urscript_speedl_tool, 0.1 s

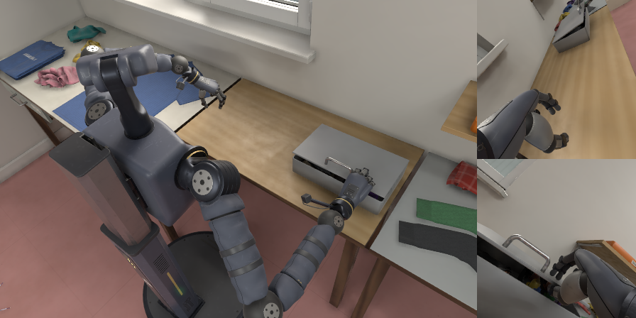R 295 899 666, 49 64 59, 41 -77 49, 15, tips 15 32 125, 24 61 125, 6 61 125, -10 40 66, -22 39 60. L -211 904 1120, 0 100 -1, -100 0 8, 46, tips 15 -16 124, 24 -77 125, 6 -77 125, -10 -41 65, -21 -39 59. Base. Camera 1006, -8 75 66, 99 11 0

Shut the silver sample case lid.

speedl(in_tool([0.000, -0.016, 0.002, -0.11, 0.00, -0.01]), a=5) # right
rq_move(222) # right
set_thumb([0.000, 0.000, 0.000]) # right
set_index([0.000, 0.000, 0.000]) # right
set_middle([0.000, 0.000, 0.000]) # right
set_ring([0.000, 0.000, 0.000]) # right
set_little([0.000, 0.000, 0.000]) # right
speedl(in_tool([0.000, 0.000, 0.000, 0.00, 0.00, 0.00]), a=5) # left
rq_move(133) # left
set_thumb([0.000, 0.000, 0.000]) # left
set_index([0.000, 0.000, 0.000]) # left
set_middle([0.000, 0.000, 0.000]) # left
set_ring([0.000, 0.000, 0.000]) # left
set_little([0.000, 0.000, 0.000]) # left
set_base([0.000, 0.000, 0.00])
